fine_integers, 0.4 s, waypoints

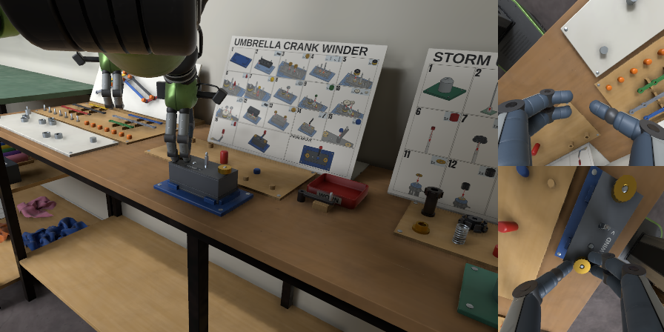R 407 50 75, 0 0 -100, -86 -50 0, 24, tips 0 -21 145, 12 19 147, -12 21 147. L 460 327 110, -1 0 -100, 70 72 -1, 22, tips 0 20 130, 12 -19 131, -12 -19 130. Base. Camera -50 -405 302, 78 51 -37, 56 -83 5
40682,4974,7511,27203,-15656,25,2394,0,-2096,14508,1151,1899,14659,-1152,2117,14687,45976,32658,10952,-11832,-29042,56,2153,0,1973,12954,1151,-1873,13053,-1152,-1907,13048,0,0,0

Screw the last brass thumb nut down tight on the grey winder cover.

40693,4989,7485,27307,-15547,12,2175,0,-1751,14412,1152,1630,14562,-1151,1757,14588,45969,32682,10939,-11832,-29041,60,2172,0,1996,12964,1152,-1921,13116,-1151,-1903,13110,-16,2,1
